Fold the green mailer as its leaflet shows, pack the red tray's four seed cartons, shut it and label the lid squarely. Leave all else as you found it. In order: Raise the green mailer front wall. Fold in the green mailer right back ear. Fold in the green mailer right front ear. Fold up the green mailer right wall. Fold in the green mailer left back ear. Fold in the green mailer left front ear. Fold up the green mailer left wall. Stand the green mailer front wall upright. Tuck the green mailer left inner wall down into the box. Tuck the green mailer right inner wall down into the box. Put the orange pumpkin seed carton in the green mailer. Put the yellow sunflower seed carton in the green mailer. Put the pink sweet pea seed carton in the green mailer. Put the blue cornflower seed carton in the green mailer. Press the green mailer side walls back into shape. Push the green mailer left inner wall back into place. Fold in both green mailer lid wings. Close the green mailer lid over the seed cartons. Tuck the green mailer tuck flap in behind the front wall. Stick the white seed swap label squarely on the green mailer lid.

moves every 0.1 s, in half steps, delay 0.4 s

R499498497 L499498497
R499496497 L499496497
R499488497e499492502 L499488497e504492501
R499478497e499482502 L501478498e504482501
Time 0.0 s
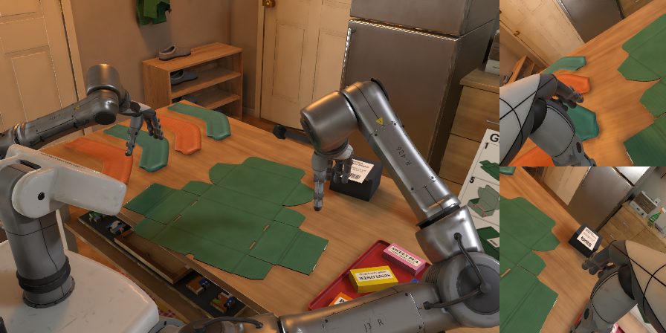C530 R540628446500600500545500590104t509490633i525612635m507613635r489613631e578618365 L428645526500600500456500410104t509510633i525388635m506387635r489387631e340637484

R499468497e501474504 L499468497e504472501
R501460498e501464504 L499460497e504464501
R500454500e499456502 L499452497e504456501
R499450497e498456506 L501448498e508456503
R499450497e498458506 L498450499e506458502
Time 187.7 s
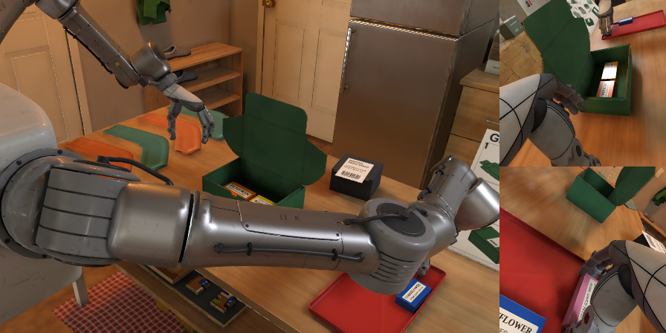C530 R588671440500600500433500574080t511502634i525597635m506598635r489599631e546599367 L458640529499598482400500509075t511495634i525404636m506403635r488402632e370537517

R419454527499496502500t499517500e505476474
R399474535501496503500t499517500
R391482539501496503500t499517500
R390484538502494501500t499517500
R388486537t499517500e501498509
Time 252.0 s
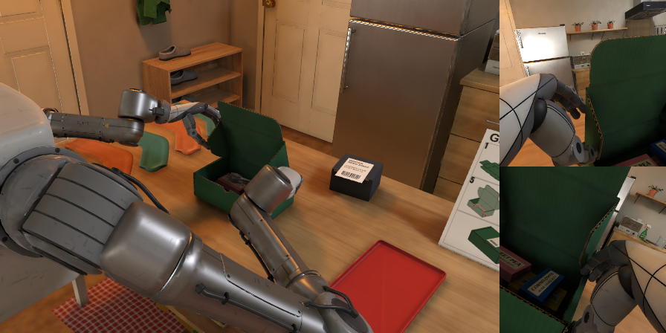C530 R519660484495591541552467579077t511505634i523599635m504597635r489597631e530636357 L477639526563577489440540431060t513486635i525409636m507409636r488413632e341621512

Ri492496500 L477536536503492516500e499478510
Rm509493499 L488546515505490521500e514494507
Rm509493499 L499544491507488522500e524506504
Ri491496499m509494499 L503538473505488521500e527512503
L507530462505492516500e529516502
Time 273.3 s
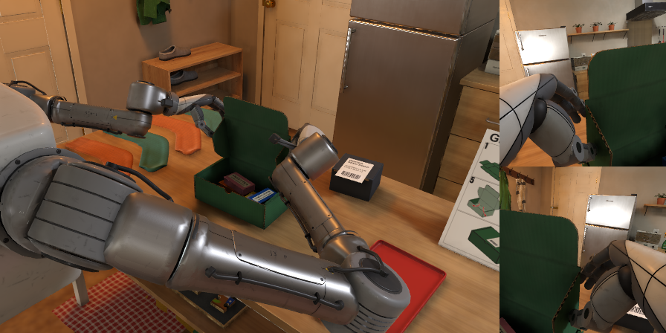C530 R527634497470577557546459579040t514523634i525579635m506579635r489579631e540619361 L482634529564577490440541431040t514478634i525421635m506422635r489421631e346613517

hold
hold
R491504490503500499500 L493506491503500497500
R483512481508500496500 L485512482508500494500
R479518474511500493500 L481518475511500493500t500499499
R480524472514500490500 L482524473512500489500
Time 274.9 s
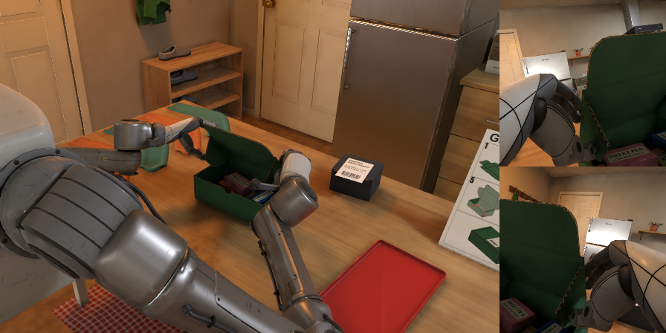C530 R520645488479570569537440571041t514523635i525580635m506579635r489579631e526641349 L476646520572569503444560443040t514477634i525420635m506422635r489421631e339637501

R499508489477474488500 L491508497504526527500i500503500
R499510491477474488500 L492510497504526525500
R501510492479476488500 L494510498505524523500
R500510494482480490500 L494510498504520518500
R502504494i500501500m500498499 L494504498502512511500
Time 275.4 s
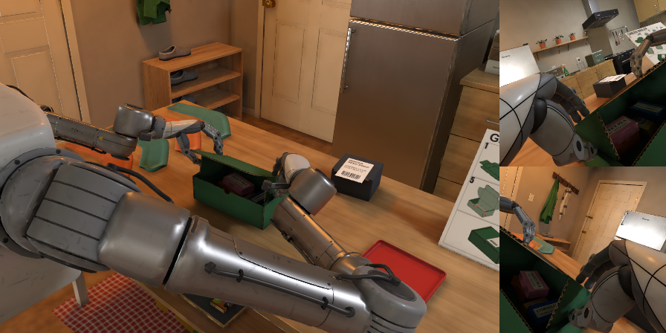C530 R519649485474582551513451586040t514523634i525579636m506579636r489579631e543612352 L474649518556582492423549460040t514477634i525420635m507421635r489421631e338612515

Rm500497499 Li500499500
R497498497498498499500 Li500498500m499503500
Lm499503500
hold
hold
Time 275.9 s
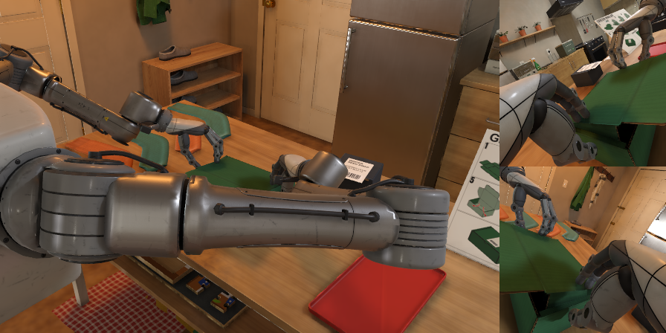C530 R519653483474592531491466594039t514523634i525577635m506580636r489579631e548586362 L471653517537592486408534479040t514477634i525423636m507419635r489421631e345590522

hold
hold
R496498499m500499501 Lm500502500
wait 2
Rm501500500
hold
R500492500t499497500i500503500m501504500r500503500 L501494503t501495500i500504500m500505500r500503500
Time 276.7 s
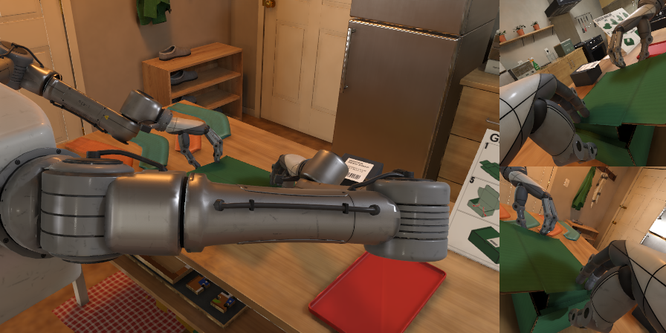C530 R519652483474592530490467594039t514523634i525578635m506578635r489579631e549584363 L471653517537592486408534480040t514477634i525421636m506421636r489421631e345590523

R504478506m500505500 L504480508t501494500i500505500m500506500r500505500
R511466510i500503500 L506468515t501494500i500505500m500506500
R518464510m499501500 L504462520t501495500i500506500m500503500r500504500
R530462506t500499500 L496460530t501495500i500505500m500500499r500504500
R546460497 L479460542t501496500i500500499r500504500
R554460485499504504500 L462452542501496498500t501496500i500498500r500504500
R550460479495512509500 L452440530501488496500t501495500r500504500
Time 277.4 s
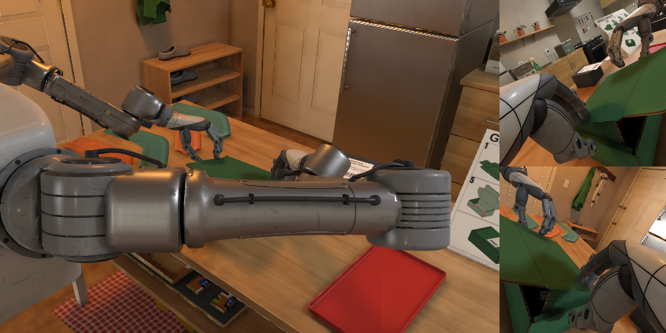C530 R520649484474592530490466594045t514521634i525581635m507582635r489582631e549580364 L472649519537592486408534480030t515472634i525426636m506426636r489425631e346586523

R537468485492518516500 L457434508504480493500t501495500r500504500e446484486
R520480498488522521500 L475436487508472490500t501495500r500504500
R508494513487524525500 L491440476508466488500t501496500r500504500
R502498520487526525500 L497440472508464488500t501496500r500504500
R502498520487526525500 L500440470509464486500t501496500r500504500
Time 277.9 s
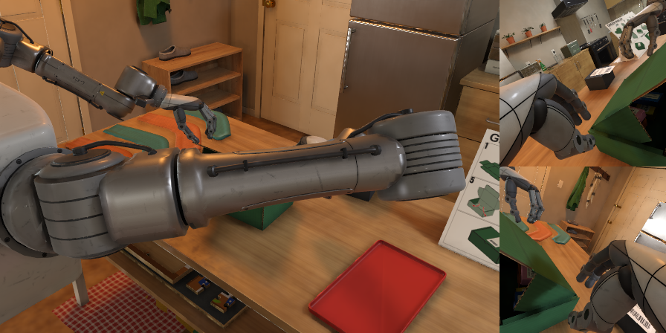C530 R531640483473591530493467594046t514520634i525582635m506582635r489582631e548562365 L467639528538592487409534478023t516466634i525428635m506426635r489430631e340574522

R500498517487526525500 L501440466509466486500t501496500r500505500
R500498517488526523500 L509444461509466486500t501496500r500505500e540516512
R499498516488526523500 L522446455510464489500t500500499i500502499r500496500
R499498516490526524500 L544458445513468492500t501492497i499507499m500503500r500492500
R500498517490526524500 L568478439516472497500t500500501i500502500m500501500r500502500e650542524
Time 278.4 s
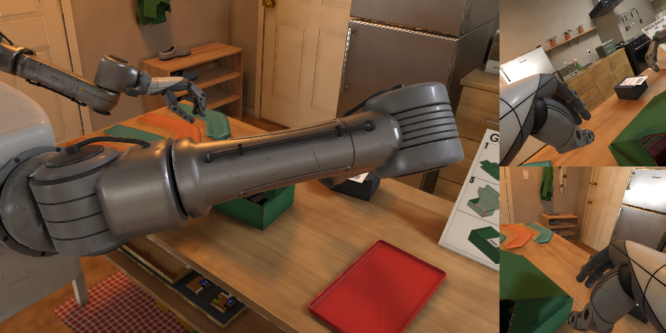C530 R534637486458587528522480596046t514520634i525582635m506582635r489582631e546557370 L463621525548587507424546454016t517459634i525427636m506426635r489437631e331579520

R502500518487526525500 L584490436515476499500t500500501i500503500m500504500r500504500e673542513
R500498519487526525500 L589496433515480501500t500502501i501503500m500504500e678532498
R496496518488526523500 L589498433516482503500i500504500r500504500e673524483
R495498515488526523500e486486533 L587498433516482503500i500504500m500504500r500505500e668522467
R497496516490526524500e481474544 L589498433514482503500i500504500m500504500e660516454
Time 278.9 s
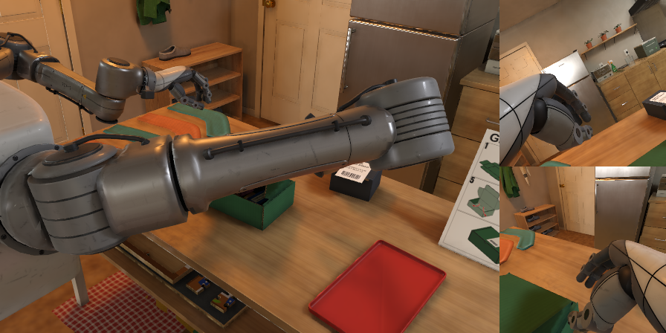C530 R534636491446579530546498589046t514520634i525582635m506582635r489582631e545557374 L471609514551581530444557440006t518452633i524432635m506428635r489435631e352585524

R496496518490526524500e477470547 L586500434514482503500i500504500m500504500e649510443
R493498519487526525500e486494533 L566498449512486502500i500504500m500504500e611506449
R492500518487526525500e495514520 L531498472i500504500m500504500e552504473
R488502517485526525500 Li500504500m500504500
R488498521486526523500 Li500504500m500505500
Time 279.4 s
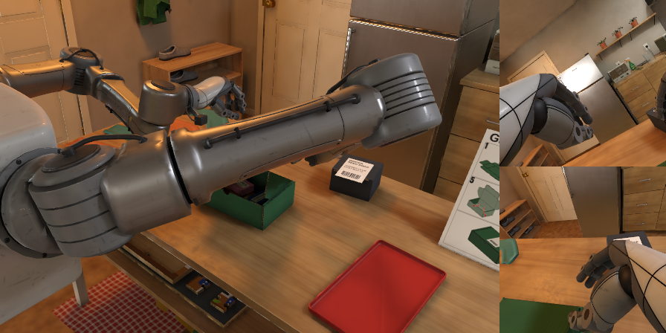C530 R534636496436568536564521574046t514520634i525582635m506582635r489582631e542552382 L494609499542577548454564439003t518454634i525436635m506433635r489444631e396591519

R476502528488524521500 Lt500502500i500505500m500505500
R462512536492520518500 Lt500501500m500505500
R451524543494512511500e477514555 Lt501494498i499504498m500501499
R446536541496506505500e486540546 Lt502479492i497510495m500504497
R457532527e497548527 Lt504467484i496516492m499507496
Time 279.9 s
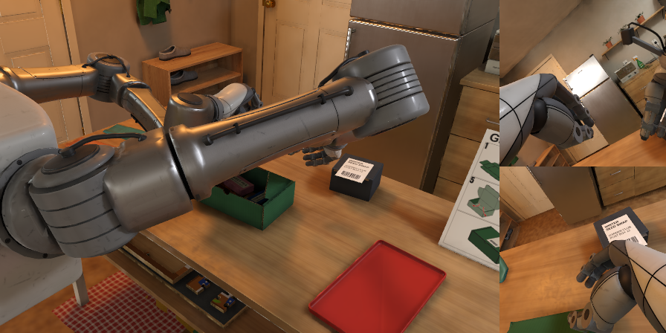C530 R533635502431557545571545554046t514520634i525582635m506582635r489582631e540552388 L503609492538574555457567439000t518455634i525442635m506440635r489445631e410592512

R477516511 Lt503475489i497514494m500505498
Lt503487494i498510496m500502499
Lt501497498i499505498m500498501
R495500496 Lt500502500i499502499m500497501
Lt500501500
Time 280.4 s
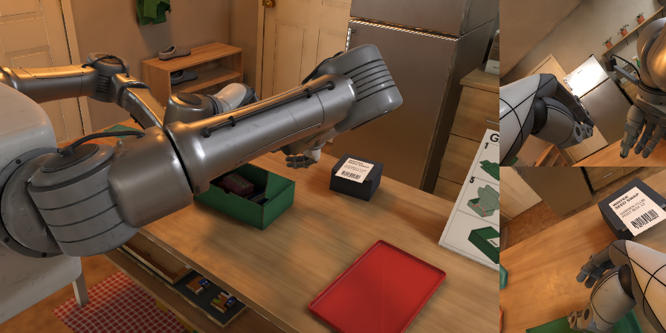C530 R524641512430552549571554544046t514520634i525582635m506582635r489582631e536556399 L503609492539574555457567439000t518452633i525444635m506444634r489445631e410592512

hold
hold
L498498499
R494498494 L496498499
L496498501
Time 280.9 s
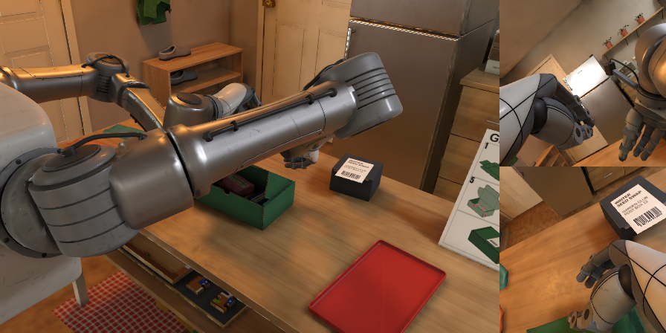C530 R522642513430552549572554544046t514520634i525582635m506582635r489582631e536558399 L503609492539574555457567439000t518453633i525443636m506444634r489445631e410592512

hold
hold
hold
R489514496 L483526477
R482530496503500499500 L469554455
R479538493 L464568445e508548484
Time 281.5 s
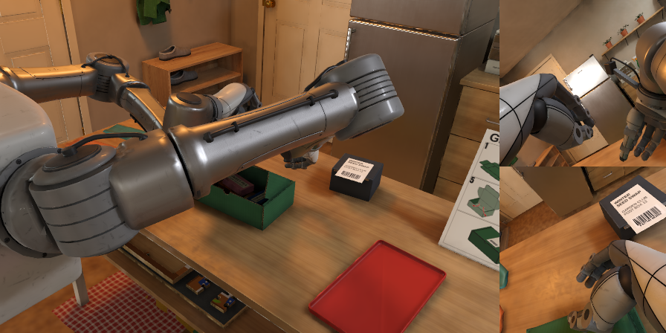C530 R522642512430552549572554544046t514520634i525582635m506582635r489582631e537558398 L503609493539574555457567439000t518454633i525443635m506443634r489445631e410592512

R482534492 L466568446e507552481
R484526490 L467568448500500500500e494596468
R489518490 L467568455e477632456
L469568462e473614457
R495502496 L473570467e476582464
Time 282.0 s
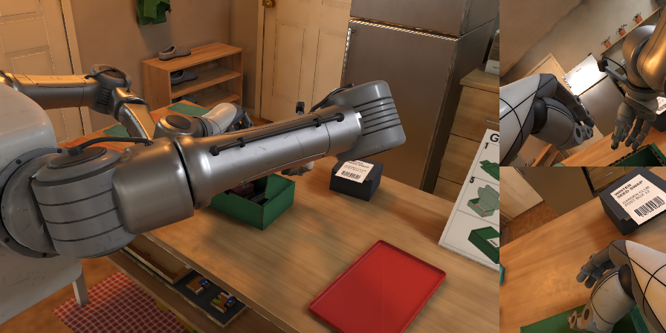C530 R520649512431552549572553544046t514520634i525582635m506582635r489582631e539566396 L497620484539574555457567440000t518454633i525443635m506443634r489445631e411599510

R496498499 L478568471e472574465
L483566477e465582460
L487562483e457580458
L489560488e456574457
L492554493e458562462
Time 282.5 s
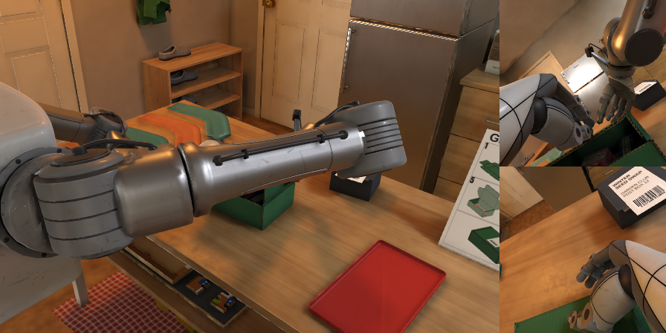C530 R518652511431552550572553545046t514520634i525582635m506582635r489582631e540573394 L490638474539574555457567440000t518453633i525442636m506443634r489445631e407624500

L494550494e461552465
L498544499e464544469
L502542505t501494498i499506498m500502500e469536472
L507540515t504482492i497513495m500505498
L512534521t506472484i495520490m499509495
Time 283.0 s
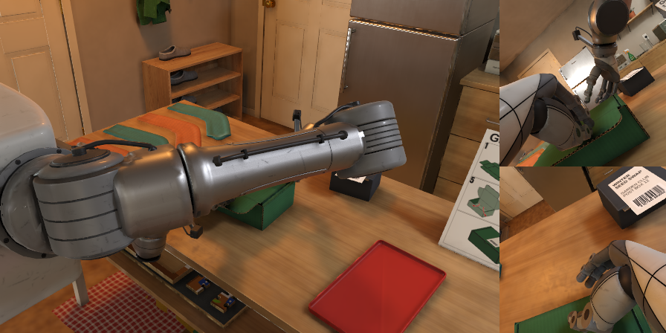C530 R518652511430552550572553545046t514520634i525582635m506582635r489582631e540573394 L487654470539574555457567439000t518453633i525442636m506443634r489445631e397644490

L509520516t506472484
L502506507t504481490i496516493m500505498
L495478496t502491495i496510496m501499501e501502496
L489448488t500500499i497505499m501496503e498514480
L491422489t499507501i498501500m500494502e501522466
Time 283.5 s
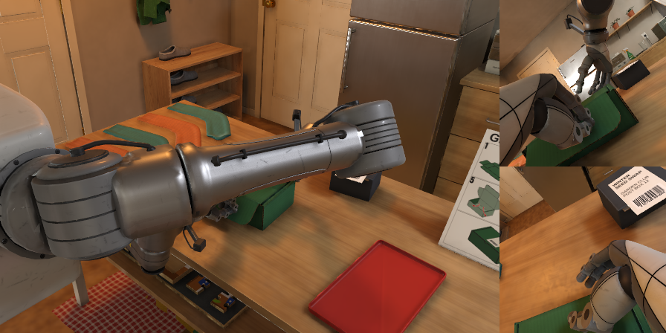C530 R518652511431552550572553545046t514520634i525582635m506582635r489583632e540573394 L489662472539574555457567440000t519448631i526441636m506445634r489445631e391651484

Rr499498500 L497408497t499507501i499502500m500495502e511520463
L505402510t500500499i499505498m500496501e525506477
L512404521497500501500t503484493i497513495m500503499
Rr500498499 L513418524489500509500t506471486i495519491m500508497
Rr500499499 L511434518478498516500t498511503i499500501m500498502
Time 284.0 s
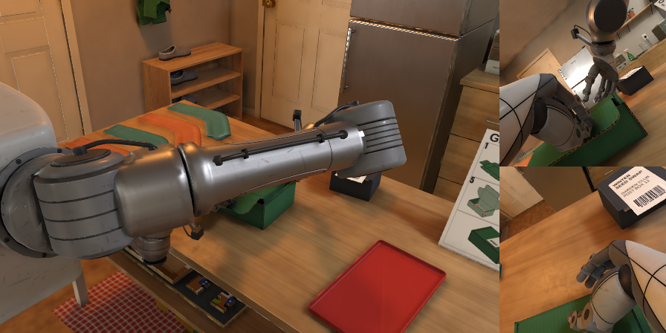C530 R518652511430552550572553545046t514520634i525582635m506582635r489583632e540573394 L488651471539575554457567439000t519450631i526441636m506447633r489445631e390654480

L509446511472498520500t498510504i500502500m500499502
L506454508471500522500t499507503e560472491
L504458508470500519500t500502502e559474482
L504462508473500518500t500498501i500501500m500501500e562496437
Rr501500500 L501476504483500513500t500497500i499502499e544508433
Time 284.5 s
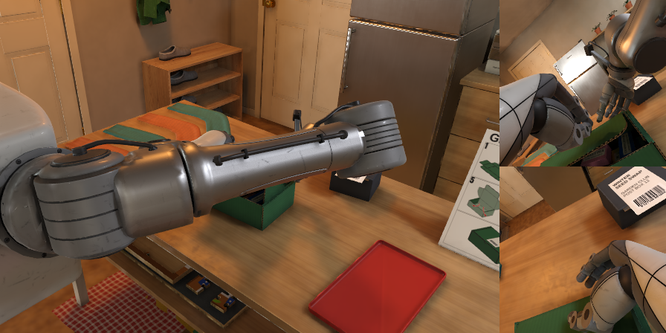C530 R518652511430552550572553545046t514520634i525582635m506582635r488581631e540573394 L491631475532583545452555432000t518452631i524441637m506446634r489445631e401652477

Lt501486495i497510496m500505498e518504466
Lt503473487i496516492m499508495
Lt504470485i496518492m499509495
Lt504481491i497512494m500505497
Lt502492496i497507497m501501500
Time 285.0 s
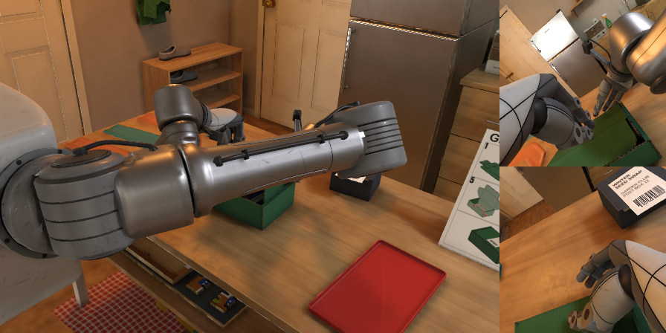C530 R518652511430552550572553545046t514520634i525582635m506582635r488582631e540573394 L492624476518595525445531423000t517456635i525444636m506445635r489445631e416649466

L498498499t500501499i500504498m501498501
R496500499 Lt499504500i499502500m500497502
R496500501
hold
hold
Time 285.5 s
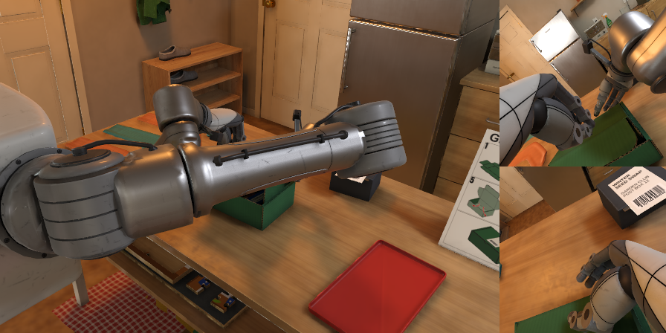C530 R518652511430552550572553545046t514520634i525582635m506582635r489582631e540573394 L492624476518595526445531423000t518452632i526444636m506449633r489445631e416649465

hold
R499498497500502500500 L489518490506502496500i500500499m500499500r500499500
R503496499500504500500 L482538479511502491500t499504500i501496500m500495500r499495500
L477546475512502489500t499508501i501489502m500491501r500491500
L478544478509502493500t498509501i500490500m500489500r500491500
L481542481m500493500
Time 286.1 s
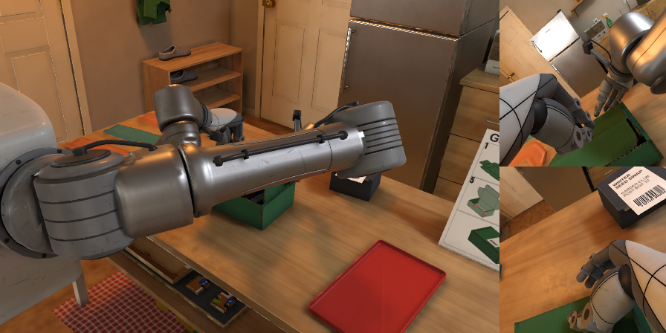C530 R518652511430552550572553545046t514520634i525582635m506582635r489582631e540573394 L492624476518595526445531423000t518456633i525445636m506447635r489445631e416649465

L486540485r500497500
L488538485500500500500e469516498
L489534488t500500501
L492520493t500499501i499501500
hold
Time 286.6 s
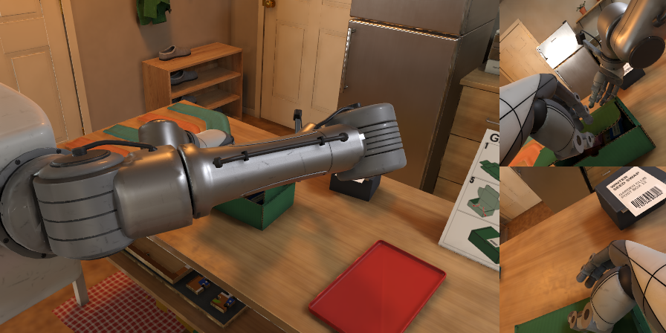C530 R519652511431552551572553543046t514520634i525582635m506582635r489582631e540573394 L488634471524591533446541427013t516465634i526435636m506436635r489435631e404658463

hold
hold
Lt500497500i500502500m500501500r500501500
Lt501494500i500505500m500505500r500505500
Li500505500
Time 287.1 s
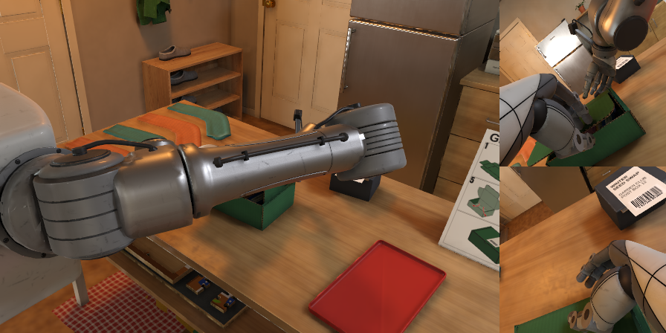C530 R519652511431552551572553543046t514520634i525582635m506582635r489582631e540573394 L486641469524591533446541427013t516464635i525435636m506435635r489434631e398661462

Lt501494500i500506500m500505500r500505500
Lt501495500i500506500m500505500r500505500
Lt501495500m500505500r500505500
L498498499501500498500t500499499i500502499m500501499r500504500
L499498504506500496500t501491497i499506498m500503499
L500498506511500493500t502482493i498511496m500505498
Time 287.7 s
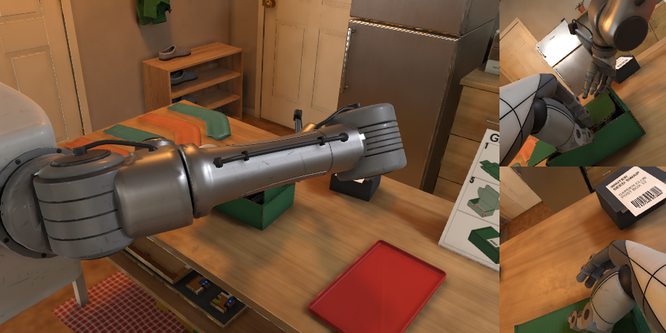C530 R519652511431552551572553543046t514520634i525582635m506582635r489582631e540573394 L486641469524591533446541427001t517458635i525441636m506439636r489440631e399661462

L497502503517500487500t502479492i497512495m500506497
L496508499524500481500t501485494i497510496m500504498
L494510498529500478500t501485494i497511496
L496512499531500479500t501484493i498512495e459504526
L498512499529500478500t502483493i498513495e463500527
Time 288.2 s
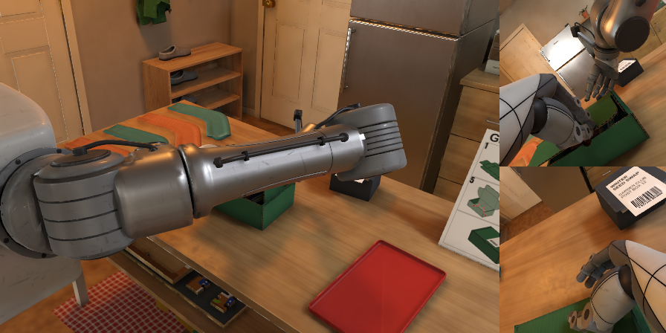C530 R519652511431552551572553543046t514520634i525582635m506582635r489582631e540573394 L487641470528588538448547429000t518453634i526444636m506445635r489444631e397661463

Rr499500501 L499512502528500480500t502482492i497513494m499504498e468498525
L502514507523502483500t502483493i496513495r500504500e475496523
L506514513517502487500t501490497i497509497m500501500e484494522
Rr499497500 L512514519509500493500t500499500i499504499m501499501
L516516522503500497500t500499499
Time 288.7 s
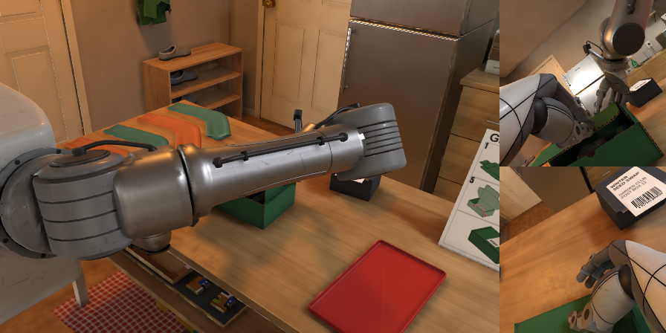C530 R519652511431552551573553543046t514520634i525582635m506582635r489583631e540573394 L487643470543569558459572444000t518452634i526444636m507445634r489445631e388662468

R493506496r499494499 L515518524i499503499m500499500
R493508496r498493499 L515516524t501493497i499504498m500500499
Rr498493499 L515516524
Rr498493499 L516516522t502491497i499504498
L516514522t502491497i499505498m500501500
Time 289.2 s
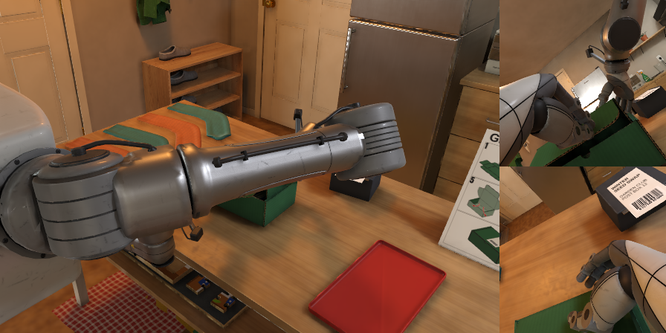C530 R519651511431552551573553544046t514520634i525582635m506582635r490587632e540573394 L489646474548559565465581452000t518455635i526445636m507445635r489448631e384662471

R493502496 L514510522t502490497r500496500e506490515
Rr499493499 L509506516t502489496i498505498
Lt502488496m500502499
Lt503487495i498506497
Lt501485495i498508497
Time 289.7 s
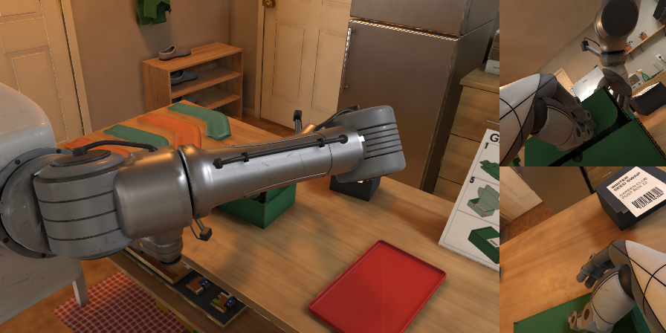C530 R519652511431552551573553544046t514520634i525582635m506582635r489584631e540574394 L493650479548559565465581452000t518455634i526446635m507445634r489448631e384661473

L499498502t502484495m499502499
Rr499495500 L502500505t502488496i498506498
L506500508t501497499i499501500m500499501
R494506498 L505502510t500499499i500501500
R492510497 L505500510
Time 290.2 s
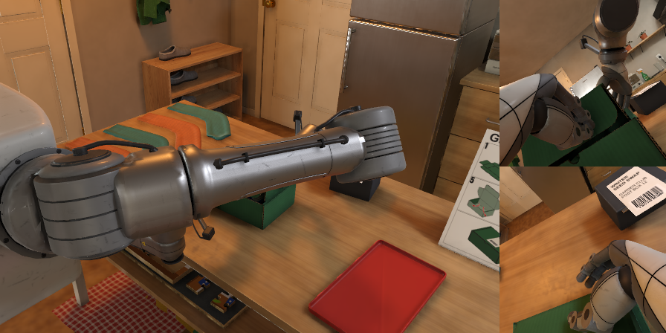C530 R519652511431552551573553544046t514520634i525582635m506582635r489582631e541574393 L494651481548559565465581453000t518453634i525445635m507445634r489445631e384660474

R492512497 L504500508i500501499
R493514496 Lt501497498
R493514496
R493516496r499497500
hold
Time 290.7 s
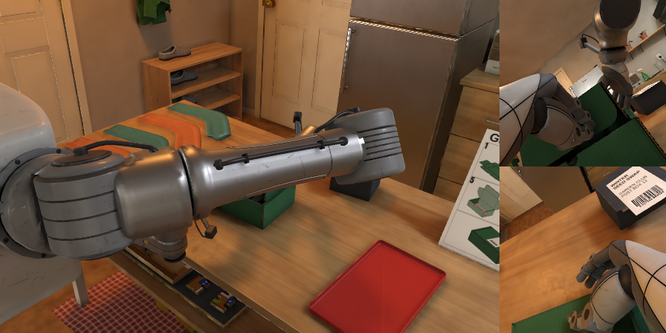C530 R519653511432552551573553544046t514520634i525582635m506582635r489581631e540575394 L496651482548559565465581453000t518455634i525446636m507444635r489445631e385659475

Rt500502500r499499500 Lm500499500
Li500499500
Rt500503500r499499499
Lt501497499i501499501
Rt501504500r499499499 L496500505497500501500
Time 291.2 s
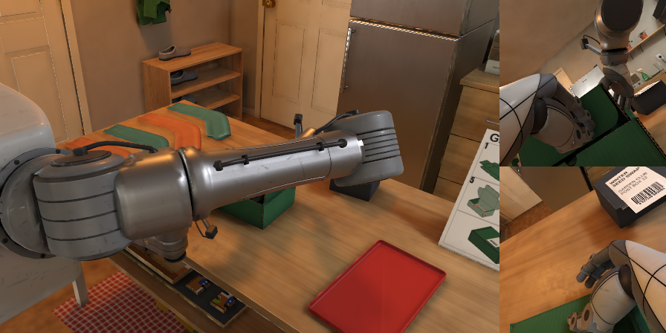C530 R519654511431551551572553544048t513518634i525582635m506582635r488580631e540576394 L496652482548559565465581453000t518456634i525446635m506445635r489445631e385659475

R493514496 L493502508495500502500
L492502510495500502500
L492502510495500502500i500499500
R494514498t501504500r500499500 L490504509494498504500
Rt501505500 L492504512
Rr500499501 L495502509497500503500
Rt501506500
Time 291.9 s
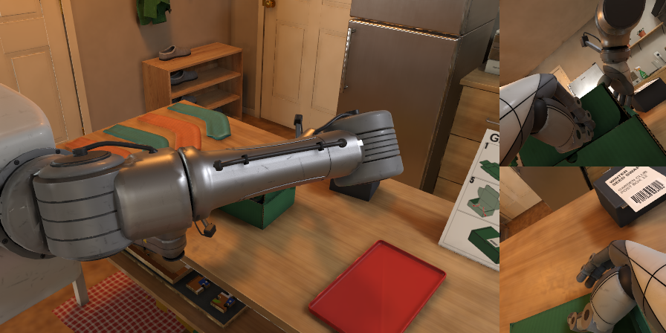C530 R519655511431551551572554544047t513518634i525582635m506582635r488582631e540576394 L495652483548561563464579451000t518456633i526446635m506446634r489445631e384660475

hold
Rr499498500
Rt501507500 Li499501499
hold
Rt501507499 L494500500
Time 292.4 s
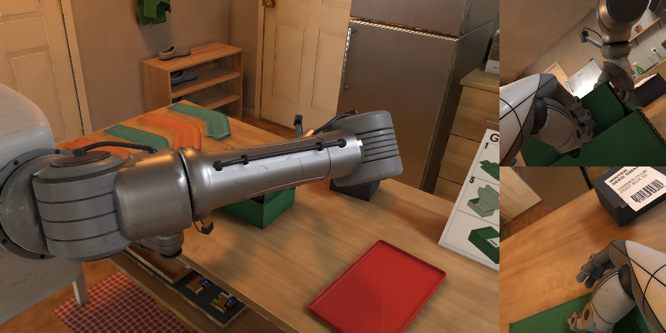C530 R519655511431551551572554544047t513518634i525582635m506582635r489583632e540576394 L493653484546564561461577449000t518456633i526444636m506448633r489445631e383660475

Rt501507499r500497499 L489500494t501496499i500502500
Rt501508499 L488500492
L489494490
L487470494497502501500e503494510
R495506496 L487444502494506504500e507486522
Rt501506499r499498500 L497428522489510509500e512474538
L510424544485514512500e519462549
